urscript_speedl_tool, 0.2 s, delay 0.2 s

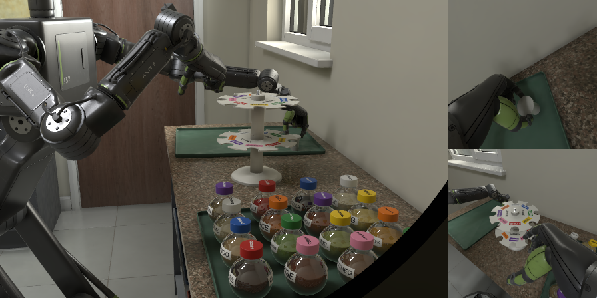R -55 194 1144, -23 82 52, 92 0 39, 59, tips 15 -4 125, 15 97 125, 6 44 74, -10 40 66, -21 39 59. L 251 431 1590, 0 100 1, -94 0 -33, 24, tips 15 -18 124, 15 -71 125, 6 -43 72, -10 -40 64, -21 -39 58. Base. Camera 489, 0 29 96, 100 0 0

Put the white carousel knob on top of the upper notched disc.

speedl(in_tool([-0.009, -0.004, -0.006, 0.00, 0.00, 0.00]), a=5) # right
rq_move(97) # right
set_thumb([0.000, 0.000, 0.000]) # right
set_index([0.000, 0.000, 0.000]) # right
set_middle([0.000, 0.000, 0.000]) # right
set_ring([0.000, 0.000, 0.000]) # right
set_little([0.000, 0.000, 0.000]) # right
speedl(in_tool([0.001, 0.001, -0.013, 0.00, 0.00, -0.02]), a=5) # left
rq_move(233) # left
set_thumb([0.000, 0.000, 0.000]) # left
set_index([0.000, 0.000, 0.000]) # left
set_middle([0.000, 0.000, -0.009]) # left
set_ring([0.000, 0.000, -0.009]) # left
set_little([0.000, 0.000, -0.006]) # left
set_base([0.000, 0.000, 0.00])
